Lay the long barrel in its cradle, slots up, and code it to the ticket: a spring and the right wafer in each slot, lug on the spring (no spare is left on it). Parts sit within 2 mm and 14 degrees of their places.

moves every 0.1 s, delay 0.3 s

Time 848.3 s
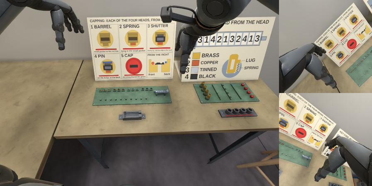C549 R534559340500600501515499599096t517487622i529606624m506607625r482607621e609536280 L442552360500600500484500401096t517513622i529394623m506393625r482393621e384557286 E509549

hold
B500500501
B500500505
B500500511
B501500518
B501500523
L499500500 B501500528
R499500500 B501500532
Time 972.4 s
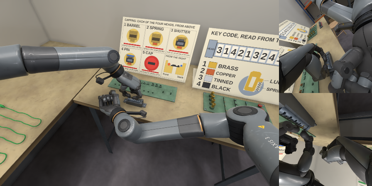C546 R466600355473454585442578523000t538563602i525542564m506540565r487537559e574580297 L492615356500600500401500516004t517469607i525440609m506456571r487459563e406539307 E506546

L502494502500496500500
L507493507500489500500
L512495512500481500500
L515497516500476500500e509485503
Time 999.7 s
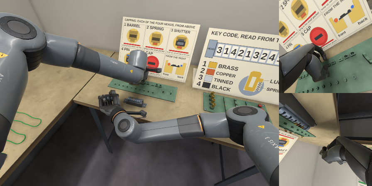C546 R466600355473454585442578523000t538563602i525542564m506540565r487537559e574580297 L508618390500600501485501401005t517469607i525439609m506456575r487460566e437530317 E506546

L500501500
hold
hold
L500499500
L500498500
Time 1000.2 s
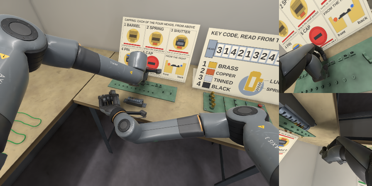C546 R466600355473454585442578523000t538563602i525542564m506540565r487537559e574580297 L508619390501600501485501401005t517469607i525439609m506456575r487460566e437531317 E506546

L500499500
L501501499
hold
L500500500
hold
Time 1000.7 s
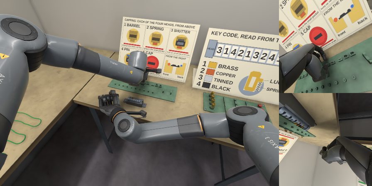C546 R466600355473454585442578523000t538563602i525542564m506540565r487537559e574580297 L508619390501600501485501401005t517469607i525439609m506456575r487460566e437531317 E506546

hold
Lt500496500i500502500
Lt500494500i499505500
hold
Li499505500
Lt500498500i499505500
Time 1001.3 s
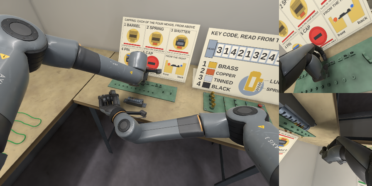C546 R466600355473454585442578523000t538563602i525542564m506540565r487537559e574580297 L508619390501600501485501401005t517468607i525439609m506456575r487460566e437531317 E506546

Lt500498500i499505500
Lt500497500i500504500
Lt500496500
Lt500496500
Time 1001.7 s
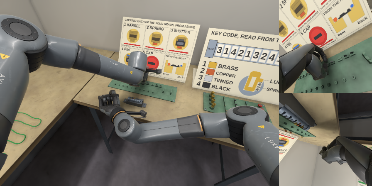C546 R466600355473454585442578523000t538563602i525542564m506540565r487537559e574580297 L508619390501600501485501401000t517463607i525446609m506456575r487460566e437531317 E506546

Lt500500499i500502499
Lt501498498i500504498m500500498r500500498
Lt501497498m500500497r500500497
Li500504498m500500497
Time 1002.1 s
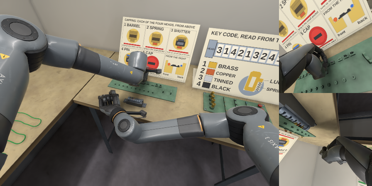C546 R466600355473454585442578523000t538563602i525542564m506540565r487537559e574580297 L508619390501600501485501401000t517460608i524448609m506456575r487460566e437531317 E506546

L500496500m500500497r500500497
L500492500m500500497r500500497
L500486499500501500500m500500497
L499482497500503500500m500500497r500499498
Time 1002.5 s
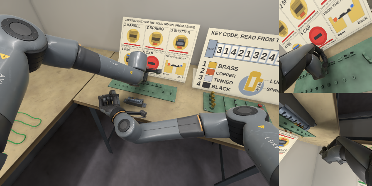C546 R466600355473454585442578523000t538563602i525542564m506540565r487537559e574580297 L508619390501600501485501401000t517461607i524449609m506456572r487460564e437531317 E506546

L497480491500512500500m500500497r500499498
L495482483500521500500m500499498e479482490
L492489478499527501500r500499499
L492496476499531501500
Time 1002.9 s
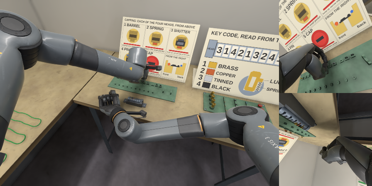C546 R466600355473454585441578523000t538563602i525542564m506540565r487537559e574580297 L508614389501600501483501402000t517461607i524449609m506456568r487459561e435528316 E506546

L492500476499532500500
L492500476500532500500
L493500477500530500500
L494501478499528500500e485504495
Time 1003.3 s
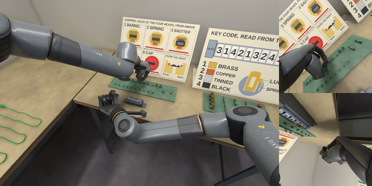C546 R466600355473454584442578523000t538563602i525542564m506540565r487537559e574580297 L505609381500600501447500415000t517461607i524449609m506455566r487458559e425522312 E506546

L494501478499528500500e476521497
L492501475499530500500
L491500475499532500500
L492500474499533500500
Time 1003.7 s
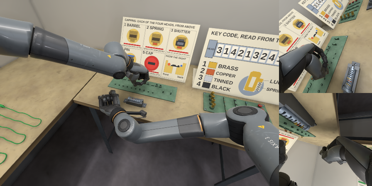C546 R466600355473454584441578523000t538563602i525542564m506540565r487537559e574580297 L502609371500600501415501447000t517461607i524450609m506455566r487458559e419520309 E506546

L494502477499529500500
L495506481499524500500e498514502
L497506487499516500500e501507502
L499504494499507500500
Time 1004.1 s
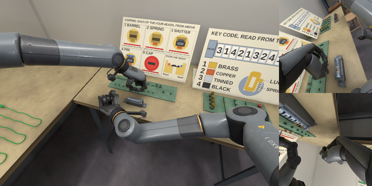C546 R466600355473454585442578523000t538563602i525542564m506540565r487537559e574580297 L498609360500600501400500491000t517461607i524450609m506455566r487458559e409531307 E506546

hold
hold
hold
L500502500
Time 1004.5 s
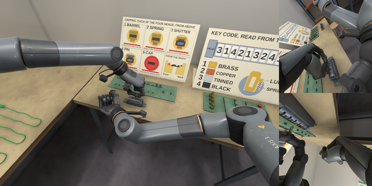C546 R466600355473454585442578523000t538563602i525542564m506540565r487537559e574580297 L497610355501600501401501515000t517461607i524450609m506455566r487458559e408535307 E506546

L500504500
L500504500
L500504500
L500503500
L500503500
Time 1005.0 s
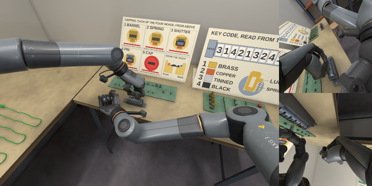C546 R466599355473454585442578523000t538563602i525542564m506540565r487537559e574580297 L497611355501600500401501515000t517461607i524450609m506455566r487458559e408535308 E506546

hold
hold
hold
L500502500
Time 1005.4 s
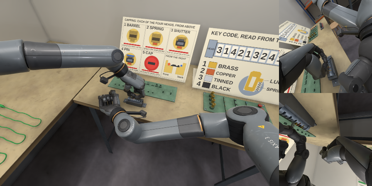C546 R466600355473454585442578523000t538563602i525542564m506540565r487537559e574580297 L497613355501600500401501515000t517461607i524450609m506455566r487458559e409536308 E506546

L500504500
L500504500
L500503500t501497499i500501498m500501502r500501502
L500502500t500499500i500499500m500501505r500501504
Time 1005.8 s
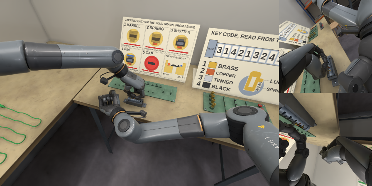C546 R466599355473454585442578523000t538563602i525542564m506540565r487537559e574580297 L497614355501600500401501515000t517461607i524450609m506455566r487458559e409536308 E506546

Lt500503500i500496500m500500506r500501505
Lt500509500i501491500m500500505r500501505
Li501491500m500500504
Lt500505500r500500502
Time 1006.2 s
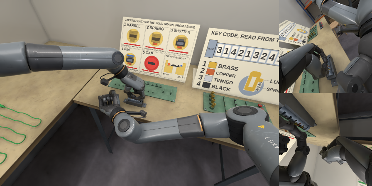C546 R466600355473454585442578523000t538563602i525542564m506540565r487537559e574580297 L497615355501600500401501515000t517461607i524448609m506456570r487459562e409537308 E506546

Lr500500501
Li500499500r500500501
hold
L500497500
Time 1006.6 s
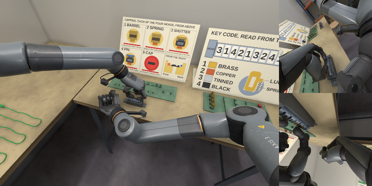C546 R466600355473454585442578523000t538563602i525542564m506540565r487537559e574580297 L497615355501600500401501515005t517469607i525439609m506456575r487460566e409537308 E506546

L500493502500497501500
L499493510500489500500
L497495518500481500500
L496497522500476500500e502485498
L497500523500474500500
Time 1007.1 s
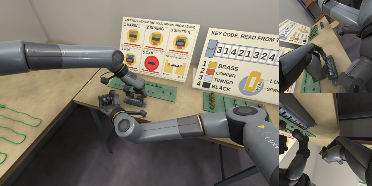C546 R466600355473454585442578523000t538563602i525542564m506540565r487537559e574580297 L497613356500600500401500511005t517469607i525438609m506456575r487460567e409536308 E506546

L497501523501474500500
L497501523501474500500
L496501523501474500500
L496501524501473500500e520477503
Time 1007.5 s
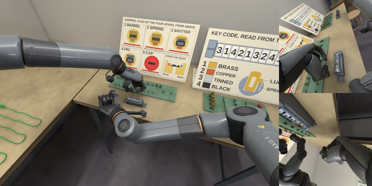C546 R466600355473454585442578523000t538563602i525542564m506540565r487537559e574580297 L495613366500600500403500475005t517469607i525438609m506456575r487460567e410531307 E506546

L497501523500474500500e522480504
L498500523501474500500e515492504
L497501524501474500500e507505505
L496501524501474499500e503512506
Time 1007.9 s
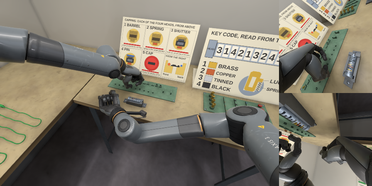C546 R466600355473454585442578523000t538563602i525542564m506540565r487537559e574580297 L494613376500600500420500440005t517469607i525438609m506456575r487460567e416523308 E506546

L496501524501474500500e506512507
L497502523501474500500e510512508
L498505522501475500500e513513509
L498509519501478500500e515512509
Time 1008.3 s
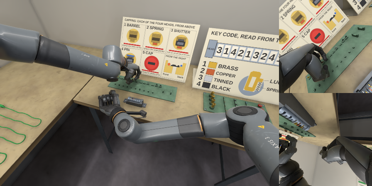C546 R466600355473454585442578523000t538563602i525542564m506540565r487537559e574580297 L492614386500600500450500414005t517469607i525438609m506456575r487460567e420523310 E506546

L498511512500486500500
L499511505500494500500
L500507501
hold
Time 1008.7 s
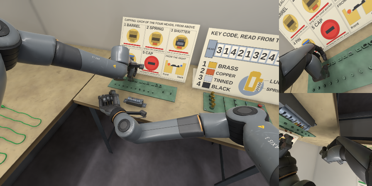C546 R466600355473454585441578523000t538563602i525542564m506540565r487537559e574580297 L491617395500600500482501402005t517469607i525438609m506456575r487460567e426528314 E506546

hold
hold
hold
L500499499
hold
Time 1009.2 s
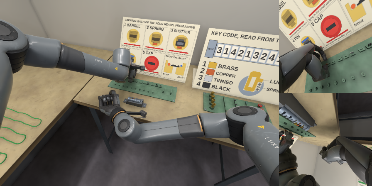C546 R466600355473454585442578523000t538563602i525542564m506540565r487537559e574580297 L491619396501600501485501401005t517469607i525438609m506456575r487460567e427531315 E506546

L500500500
hold
L500501500
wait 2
Lt501497500i500503500
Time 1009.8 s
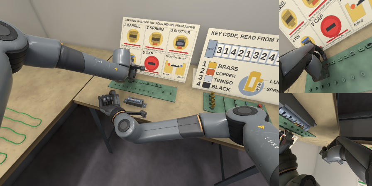C546 R466600355473454585442578523000t538563602i525542564m506540565r487537559e574580297 L491619395501600501485501401005t517469607i525438609m506456575r487460567e427531315 E506546

Lt500495500i499505500
hold
Lt500497500i500505500
Lt500497500i499505500
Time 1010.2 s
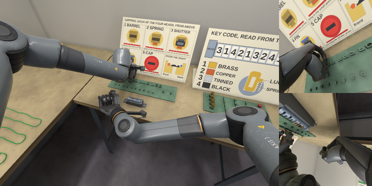C546 R466600355473454585442578523000t538563602i525542564m506540565r487537559e574580297 L491619395501600501485501401003t517468607i525440609m506456575r487460567e427531315 E506546

Lt500497500i499505500
Lt500497500i500504500
Lt500496500
Lt500496500
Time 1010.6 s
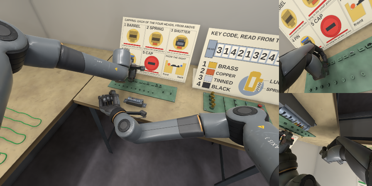C546 R466600355473454585442578523000t538563602i525542564m506540565r487537559e574580297 L491619395501600501485501401000t517463608i525446609m506456575r487460567e427531315 E506546

Lt501499499i500503498
Lt501498499m500500498r500500498
Lt501497498i500505497m500500497r500500497
L500499500m500500497
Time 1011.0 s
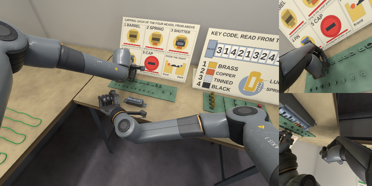C546 R466600355473454585442578523000t538563602i525542564m506540565r487537559e574580297 L491619395501600501485501401000t517460608i524449610m506456575r487460567e427531315 E506546

L500496500m500500497r500500497
L500492500m500500497r500500497
L500486499m500500497r500500497
L501482497500497500500m500500497r500500497
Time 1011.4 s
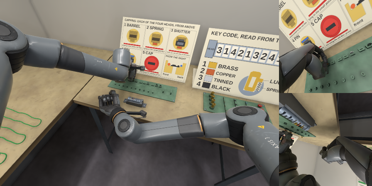C546 R466600355473454585442578523000t538563602i525542564m506540565r487537559e574580297 L491619395501600500485501401000t517461608i524449609m506456572r487460564e427531315 E506546

L502480489500488500500m500500497r500499498
L503482479500478500500e504484496
L504488474500472500500r500499499e510485498
L504496471500469501500e514491501
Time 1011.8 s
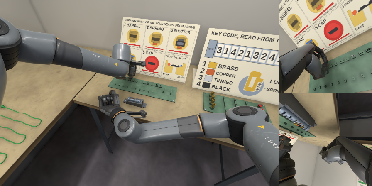C546 R466600355473454585442578523000t538563602i525542564m506540565r487537559e574580297 L492613394501600501489501401000t517461608i524449609m506456568r487459560e426528314 E506546

L504500470499468501500e518494503
L504501470499468501500e521495503
L505501469500467501500e523498504
L505500469500467501500e523499504
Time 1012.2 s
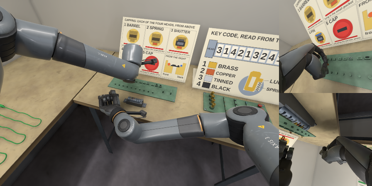C546 R466599355473454584442578524000t538563602i525542564m506540565r487537559e574580297 L493608383501600501531501405000t517461608i524449609m506456566r487458559e429522313 E506546

L505500469499468500500e522500503
L504501469499468500500e521502503
L504501470499467501500e520504503
L504501471499468501500e518505503
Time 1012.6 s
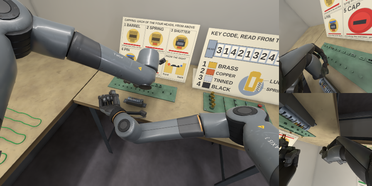C546 R466600355473454584441578524000t538563602i525542564m506540565r487537559e574580297 L494609370501600501572501430000t517461608i524449609m506456566r487458559e438521314 E506546

L504504475499473501500e514505502
L503506481500479500500
L502505489500488500500
L500503496
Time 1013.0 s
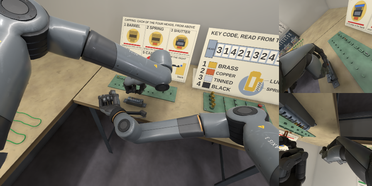C546 R466600355473454585441578523000t538563602i525542564m506540565r487537559e574580297 L496609357500600501595500470000t517461608i524449609m506456566r487458559e445522315 E506546

hold
hold
hold
L500502500499500500500
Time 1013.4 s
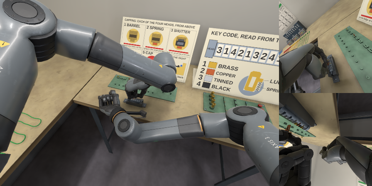C546 R466600355473454585442578523000t538563602i525542564m506540565r487537559e574580297 L496611353500600501599500485000t517461608i524449609m506456566r487458559e448523316 E506546

L501505501
L501505500
L500504500
L500503500
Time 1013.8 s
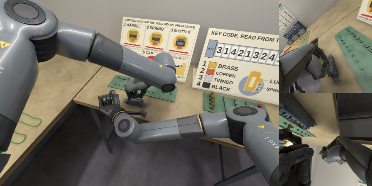C546 R466600355473454585442578523000t538563602i525542564m506540565r487537559e574580297 L496611353500600500599500485000t517461608i524449609m506456566r487458559e448524316 E506546

L500503500
hold
hold
hold
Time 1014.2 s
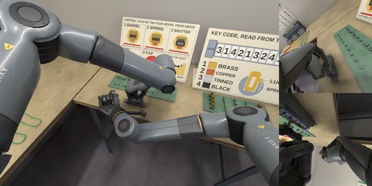C546 R466600355473454585442578523000t538563602i525542564m506540565r487537559e574580297 L497613353500600500599500485000t517461608i524449609m506456566r487458559e449525316 E506546

L500502499
L500504499
L499504499
L499503500t501497499i500503498
L500502500t500499499i500501499
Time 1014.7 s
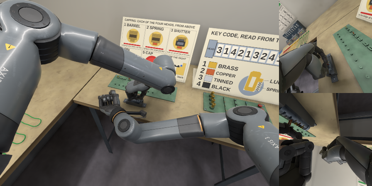C546 R466600355473454585442578523000t538563602i525542564m506540565r487537559e574580297 L497614353500600500599500485000t517461608i524449609m506456566r487458559e449525316 E506546

Lt500503500i500496500m500500503r500501502
Lt500508500i501490500m500500505r500501505
Lt500509501i501490500m500500506r500501506
Lt501505500m500500505r500500505
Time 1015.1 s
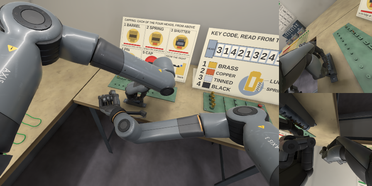C546 R466600355473454585442578523000t538563602i525542564m506540565r487537559e574580297 L496615353500600500599500485000t517461608i524449609m506456566r487458559e449526316 E506546

Lt500502500r500500503
Lm500500502
L500499500
L500496500500501500500r500500501
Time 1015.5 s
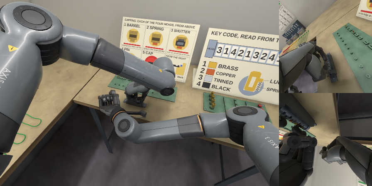C546 R466600355473454585442578523000t538563602i525542564m506540565r487537559e574580297 L497615353500600500599500485005t517469608i525439609m506456573r487460565e449526317 E506546

L502493502500503500500
L507493508500511500500
L512495513500519500500
L515499516500524500500
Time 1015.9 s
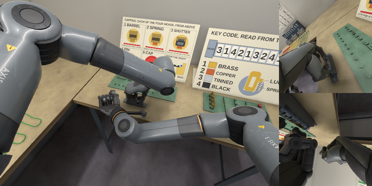C546 R466600355473454585442578523000t538563602i525542564m506540565r487537559e574580297 L497614353500600500599500484006t517469608i525439609m506456574r487460566e449526316 E506546

L516501518500526500500e503497499
L515501518500526500500
L516501518501526500500
L516501517501527499500
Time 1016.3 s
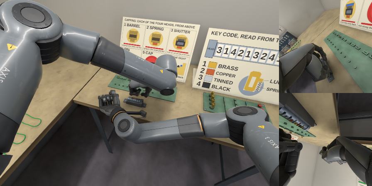C546 R466600355473454585442578523000t538563602i525542564m506540565r487537559e574580297 L502613359500600500590500456006t517469608i525439609m506456574r487459567e450525316 E506546

L516501518500527499500
L515502518500526500500e497500500
L515502518500526499500e497500500
L516501518500527499500
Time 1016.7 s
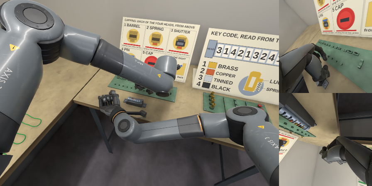C546 R466600355473454585441578523000t538563602i525542564m506540565r487537559e574580297 L509613367500600500565500424006t517469608i525439609m506456574r487459567e450525316 E506546

L516501518501526499500
L515501518501526499500
L515502518500526499500
L515505517500525499500e499508502
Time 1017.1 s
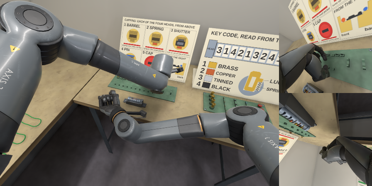C546 R466600355473454585441578523000t538563602i525542564m506540565r487537559e574580297 L516614375499600500531500405006t517469608i525439609m506456574r487459567e449526316 E506546

L514509515500522499500e502509502
L508511509500514499500
L503511504
L500508501501501499500
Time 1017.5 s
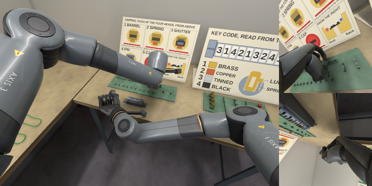C546 R466599355473454585442578523000t538563602i525542564m506540565r487537559e574580297 L523615382500600500493500400006t517469608i525439609m506456574r487459567e448529317 E506546

L500503500
L500501500500500500500
hold
hold
